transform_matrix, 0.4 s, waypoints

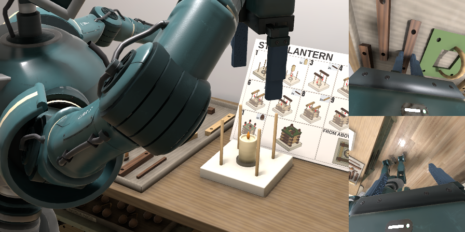R 312 -279 506, 0 0 -100, 0 -100 0, 110. L 442 644 29, -1 0 -100, -79 -61 1, 19. Base. Camera 17 -953 799, 23 87 -44, 96 -26 -1
right matrix: 1.000 0.000 0.000 0.312 0.000 -1.000 0.000 -0.279 0.000 0.000 -1.000 0.506; gripper: 0.110
left matrix: 0.607 -0.794 -0.014 0.442 -0.795 -0.607 0.003 0.644 -0.011 0.009 -1.000 0.029; gripper: 0.019
base: 0.000 0.000 0.000

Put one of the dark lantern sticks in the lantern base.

left matrix: 0.633 -0.774 -0.008 0.473 -0.774 -0.633 0.002 0.541 -0.007 0.005 -1.000 0.151; gripper: 0.000
